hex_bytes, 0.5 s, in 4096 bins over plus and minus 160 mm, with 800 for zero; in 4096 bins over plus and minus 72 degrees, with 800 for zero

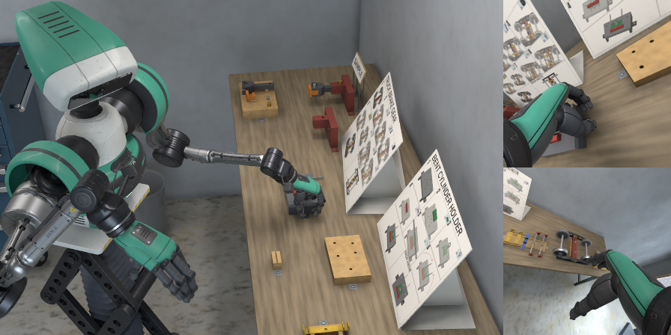R -205 938 1004, 0 100 0, 94 0 -34, 96, tips 15 -12 123, 21 106 124, 4 106 125, -13 107 122, -28 104 102. L 108 1387 1762, 0 100 0, -97 0 -25, 24, tips 15 -26 125, 24 -65 125, 6 -66 125, -10 -40 66, -21 -39 60. Base. Camera 1425, -3 57 82, 100 4 0

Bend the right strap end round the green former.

7DE7BE7F77F980380000080080080080080080080080080080080080080080080082562C8048048067BAD048107AF7F38008008008008008008008008008008008007FC7FE801
